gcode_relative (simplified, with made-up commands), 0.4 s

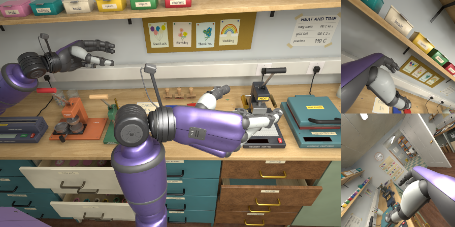R 647 -639 480, 92 -35 -19, -36 -93 -3, 95, tips 27 -3 218, 27 160 219, 11 77 130, -17 70 116, -37 68 104. L 916 51 400, 51 -80 -30, -83 -55 4, 142, tips 26 3 218, 41 -164 219, 11 -168 219, -17 -70 115, -37 -68 105. Camera 104 -662 895, 67 34 -66, 39 -92 -7

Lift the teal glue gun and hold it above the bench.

T1 G91 G1 X43.1 Y6.9 Z1.4 A-3.5 B-13.0 C9.1 S65.0
T1 M100 (thumb) 0.1 15.8 0.1
T1 M100 (index) 0.1 -17.3 -0.1
T2 G91 G1 X-0.1 Y-52.5 Z-12.8 A2.0 B0.9 C-1.1 S107.3
T2 M100 (thumb) 0.0 -14.3 0.1
T2 M100 (index) -0.2 16.3 -0.2
T2 M100 (middle) -0.1 15.4 0.0
